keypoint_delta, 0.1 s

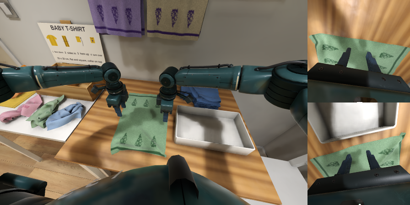R 58 442 358, 0 100 -2, -15 -1 -99, 45. L -160 439 389, 0 100 0, 15 0 99, 47. Base. Head 10 45. Camera 1294, 0 71 71, 100 0 0

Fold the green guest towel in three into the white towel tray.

R501507533499500503501502503 L501507532499499501501500500 B500500500 E499500
